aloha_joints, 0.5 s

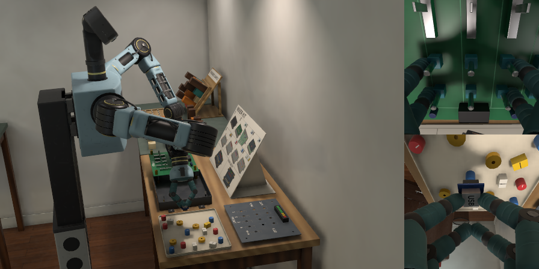R joints 78 32 -113 123 -109 100 -78, 293 -175 111, -4 -47 -88, 100 -9 0, 12, tips 18 -15 130, 19 14 131, -19 5 128, -19 -6 128. L joints -57 135 13 119 88 -35 -37, 369 298 84, 0 1 -100, 9 100 1, 83, tips 19 49 131, 19 -50 131, -19 -50 131, -19 49 132. Torso joints 833. Base. Camera -16 -1632 902, 24 91 -34, 96 -27 -4
[-0.993, 2.355, 0.230, 2.071, 1.542, -0.613, -0.638, 0.74, 0.019, 0.049, 0.131, 0.019, -0.050, 0.131, -0.019, -0.050, 0.131, -0.019, 0.049, 0.132, 1.363, 0.554, -1.966, 2.144, -1.911, 1.746, -1.359, 0.11, 0.018, -0.015, 0.130, 0.019, 0.014, 0.131, -0.019, 0.005, 0.128, -0.019, -0.006, 0.128, 0.833, 0.000, 0.000, 0.000]

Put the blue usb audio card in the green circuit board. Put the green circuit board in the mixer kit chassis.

[-1.152, 2.551, 0.496, 2.107, 1.468, -0.692, -0.288, 0.61, 0.019, 0.021, 0.129, 0.019, -0.008, 0.125, -0.019, -0.008, 0.125, -0.019, 0.007, 0.125, 1.546, 0.443, -2.192, 2.288, -2.303, 1.555, -2.093, 0.00, 0.018, -0.006, 0.127, 0.019, 0.000, 0.125, -0.019, 0.001, 0.126, -0.019, -0.002, 0.126, 0.832, 0.000, 0.000, 0.000]
